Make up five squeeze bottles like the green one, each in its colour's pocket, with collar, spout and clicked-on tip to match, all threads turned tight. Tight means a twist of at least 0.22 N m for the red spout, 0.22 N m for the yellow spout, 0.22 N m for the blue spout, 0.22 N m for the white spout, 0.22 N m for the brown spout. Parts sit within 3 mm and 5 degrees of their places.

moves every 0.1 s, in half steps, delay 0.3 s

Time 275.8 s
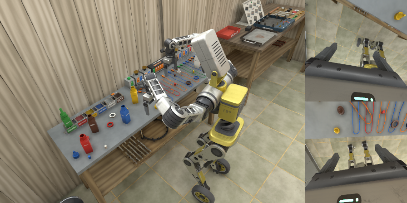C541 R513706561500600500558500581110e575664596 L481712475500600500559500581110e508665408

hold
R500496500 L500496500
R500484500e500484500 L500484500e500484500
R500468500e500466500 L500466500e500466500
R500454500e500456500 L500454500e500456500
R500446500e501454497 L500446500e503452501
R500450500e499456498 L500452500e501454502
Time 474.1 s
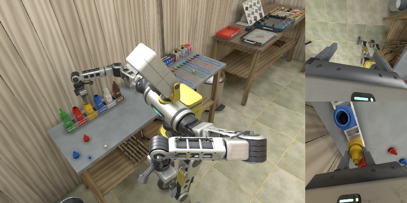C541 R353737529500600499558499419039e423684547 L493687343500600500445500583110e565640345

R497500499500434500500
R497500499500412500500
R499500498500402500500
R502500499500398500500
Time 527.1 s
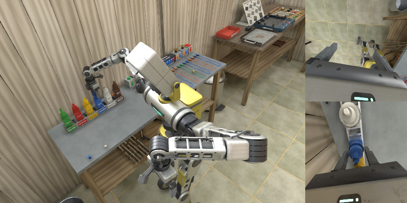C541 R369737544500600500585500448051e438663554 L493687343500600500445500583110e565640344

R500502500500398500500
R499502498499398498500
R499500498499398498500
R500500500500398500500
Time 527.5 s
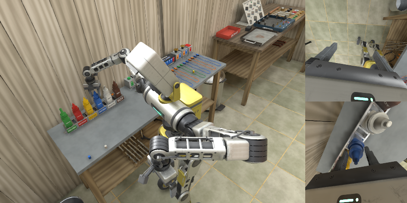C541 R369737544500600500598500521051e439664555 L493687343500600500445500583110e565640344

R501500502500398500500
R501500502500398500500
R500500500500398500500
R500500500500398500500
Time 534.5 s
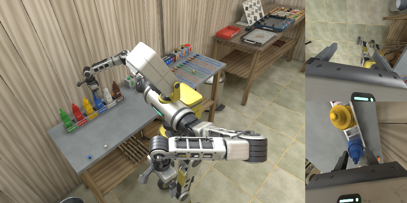C541 R369737544500600500427500569050e439666556 L493687343500600500445500583110e565640344

R500500500500408500500
R500500500500422500460
R500500500500452500460
R500500500500480500461
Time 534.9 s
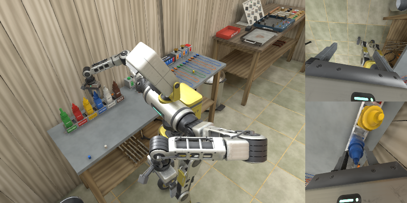C541 R369737544500600500401500510050e439667556 L493687343500600500445500583110e565640344

hold
hold
R500500500500536500500
R500500500500572500500
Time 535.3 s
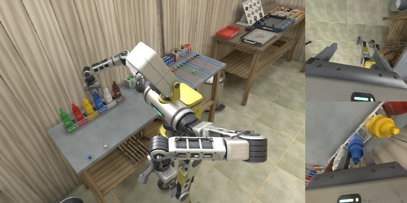C541 R369737544500600500402500480039e439667556 L493687343500600500445500583110e565640344

R500502500500594500500
R500502500501604502500
R500502500501608502500
R498502501500608500500
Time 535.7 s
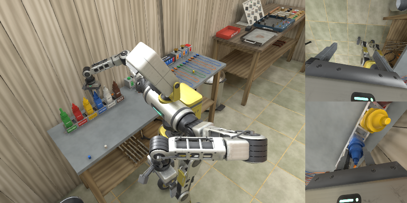C541 R369737544500600500403500524039e439667556 L493687343500600500445500583110e565640344

R498502501500608500500
R500502500503608501500
R500502500503608501500
R499502503503608501500
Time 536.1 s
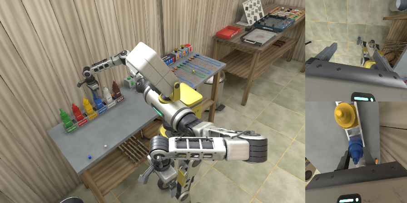C541 R369738544501600499441501581039e439666556 L493687343500600500445500583110e565640344

R499502503502608499500
R499502503502608499500
R501502502502608499500
R501502502502608499500
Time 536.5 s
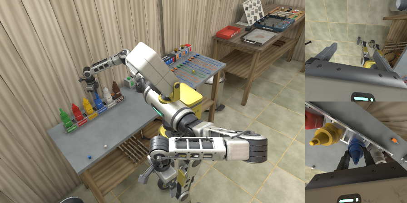C541 R369738544500600499517501599039e439665555 L493687343500600500445500583110e565640344

R501502502502608499500e500502500
R501502502502608499500
R501502502502608499500
R503502501502608499500
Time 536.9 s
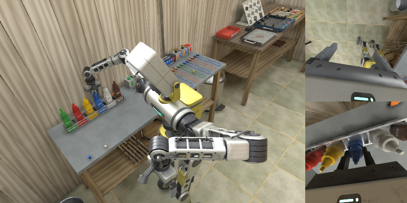C541 R369738544499600499588501548039e438664555 L493687343500600500445500583110e565640344

R503502501501598497500
R500502500501582497500
R500502500501556497500
R502502499502530499500
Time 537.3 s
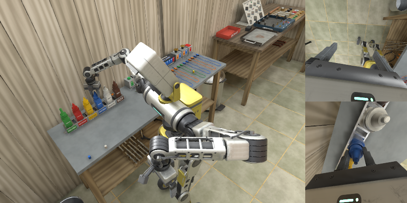C541 R369738544499600500598501481039e438663555 L493687343500600500445500583110e565640344

R502502499500520500500
R501502502499520498500
R501500502499520498500
R502500499499520498500
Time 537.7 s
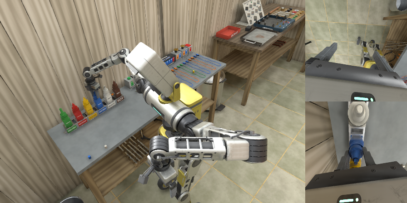C541 R369738544499600500585501448039e438663554 L493687343500600500445500583110e565640344

R502500499499520498500
R502500499499520498500
R502500499499520498500
R500500500499522498500
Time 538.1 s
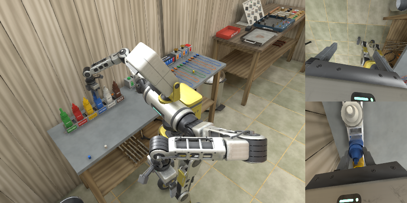C541 R369738544499600500575501434039e438662554 L493687343500600500445500583110e565640344

R500500500500522500500
R500500500500522500500
R500500500500518500500
R500500500500512500500
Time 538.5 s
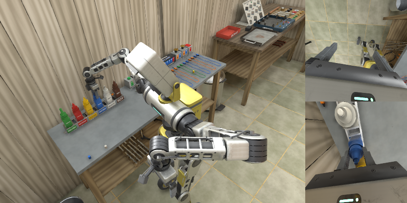C541 R369738544500600500566500425039e438662554 L493687343500600500445500583110e565640344

R501500502500510500500
R501500502500512500500
R500500500500512500500
R500500500500510500500
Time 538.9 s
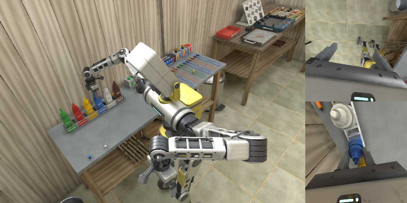C541 R369738544500600500560500420039e438662554 L493687343500600500445500583110e565640344

R500500500500510500500
R500500500500500500500
hold
hold
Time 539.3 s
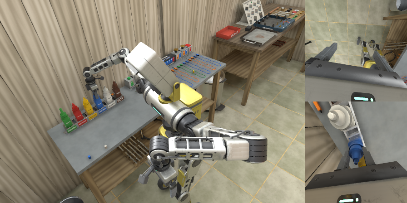C541 R369738544500600500556500417039e438662554 L493687343500600500445500583110e565640344

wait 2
R500500500500510500500
R500500500500520500500
R500500500500526500500
R500500500500528500500
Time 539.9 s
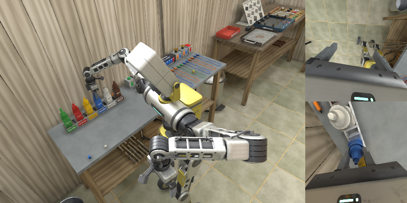C541 R369738544500600500556500417039e438662554 L493687343500600500445500583110e565640344

R500500500500500500500
hold
hold
hold
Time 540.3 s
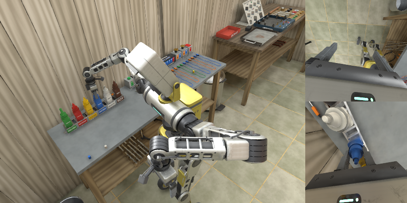C541 R369738544500600500546500411039e438662554 L493687343500600500445500583110e565640344

hold
R500500500500500500512
hold
hold
hold
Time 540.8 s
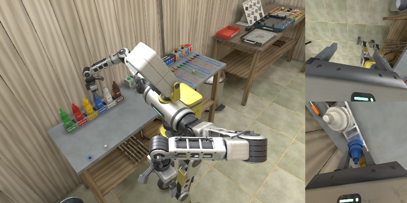C541 R369738544500600500549500413039e438662554 L493687343500600500445500583110e565640344

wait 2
R500484500
R500464500500498500500
R500438500500492500500
R500426500500482500500
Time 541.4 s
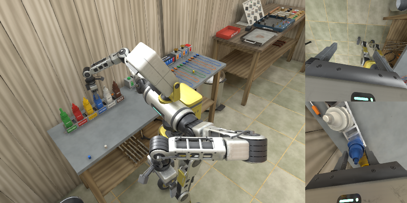C541 R369738544500600500549500413051e438662554 L493687343500600500445500583110e565640344

R500438500500460500500
R500460500499438498500
R500474500499428498500
R500478500500426500500
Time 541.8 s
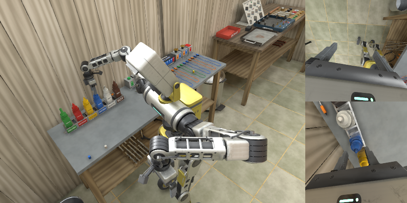C541 R369725544499600500558500419051e440659554 L493687343500600500445500583110e565640344

R500478500500426500500
R500476500500428500500
R500478500500428500500
R500478500500430500500
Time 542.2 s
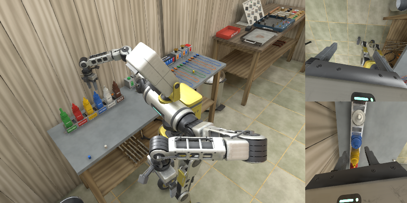C541 R369719544500600500591500459051e441659554 L493687343500600500445500583110e565640344

R500486500500440500500
R500496500500452500500
R500508500500472500500
R500514500499488498500
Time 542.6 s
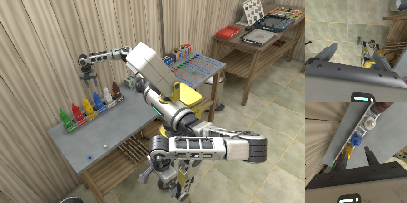C541 R369714544500600500599500510051e441660555 L493687343500600500445500583110e565640344

R500510500
R500504500500500500500
hold
hold
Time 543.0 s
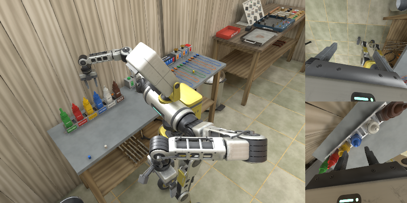C541 R369715544500600500596500528051e441661555 L493687343500600500445500583110e565640344

hold
B495500495
B486500486
B475501475
B465501466
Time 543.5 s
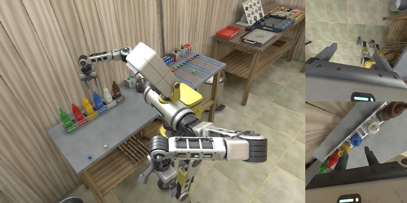C541 R369716544500600500596500528051e442661556 L493687343500600500445500583110e565640344

R504500503 L501498502 B457501457
R504500503 B450502449
B443503442
L503500501 B438504438
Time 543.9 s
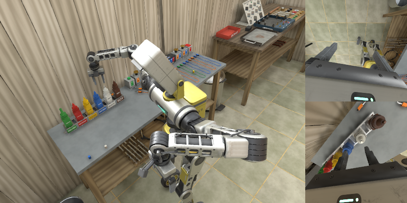C541 R384716559500600500598500521051e456661565 L494687349500600500450500587110e566640346

B434504434
B432504431
L500500500 B431504431
B433505432
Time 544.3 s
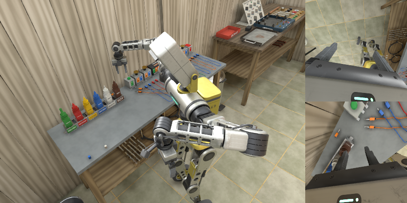C541 R425716591500600500600500505051e497661584 L498687366500600500466500594110e568639350

R502498499 B435505434
B439504438
B445503444
B452502451
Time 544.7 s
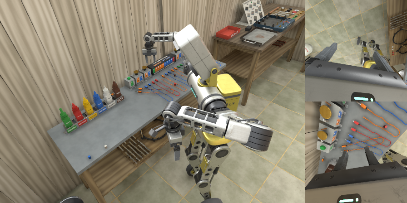C541 R482716620500600499599500484051e551661598 L507687384500600500486500599110e573639355

B459501459
R495500498 L499502498 B468501468
B478501477
B488500487
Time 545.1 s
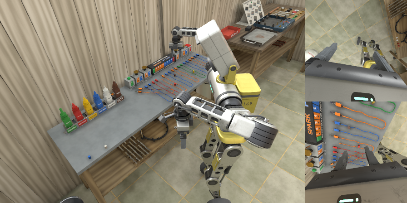C541 R538715635499600500594500466051e605660601 L518687399500600500504500600110e577639358

R495502498 L496502497
hold
R497500499
hold
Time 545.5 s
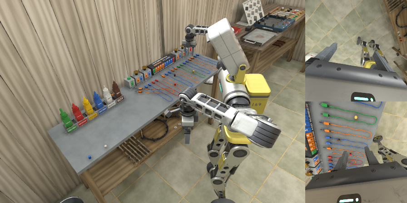C541 R555715637499600500592501460051e617661600 L523687403500600500510500599110e579640358

hold
hold
hold
R503490505500500500485
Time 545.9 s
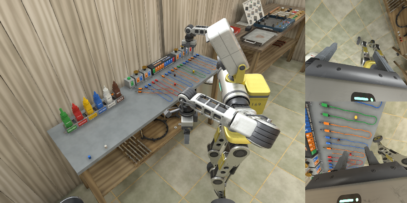C541 R554715637500600500592500461051e616661600 L522687403500600500510500599110e579640358

R509484513
R524506530500504500500
R538536548500508500500
R542560555500512500500
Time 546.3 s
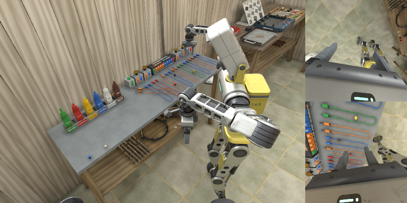C541 R555714638500600500592500461036e617661600 L522687403500600500510500599110e579640358

R538572552502516499500
R534578545502516499500
R530584538500516500500
R524588530500516500500
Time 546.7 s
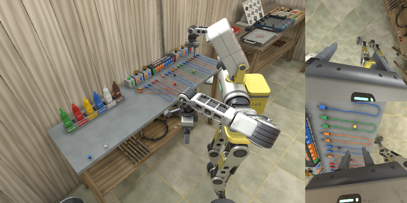C541 R563723648500600500589500454036e617662600 L522687403500600500510500599110e579640358

R517592523500516500500
R511590517502512499500
R508586510502508499500
R505572504
